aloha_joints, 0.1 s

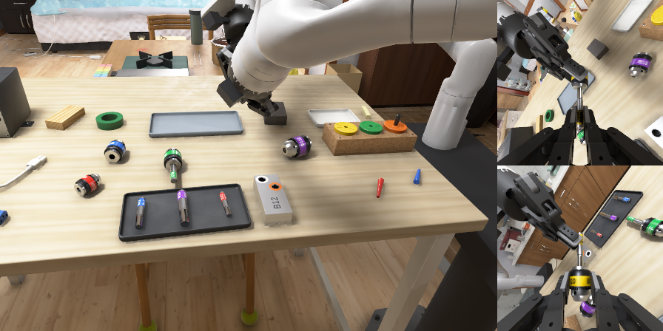R joints -10 61 -44 42 -16 81 33, 672 -51 170, -14 79 -59, 65 -38 -66, 29. L joints -16 54 -50 64 -13 52 130, 693 32 177, 14 -79 -59, -65 38 -66, 9. Camera 707 609 413, -5 -83 -56, -100 3 5
[-0.279, 0.936, -0.877, 1.113, -0.236, 0.911, 2.270, 0.10, -0.168, 1.069, -0.763, 0.739, -0.286, 1.418, 0.583, 0.34]

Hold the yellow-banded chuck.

[-0.277, 0.935, -0.877, 1.116, -0.236, 0.908, 2.269, 0.01, -0.167, 1.069, -0.763, 0.738, -0.287, 1.419, 0.583, 0.00]
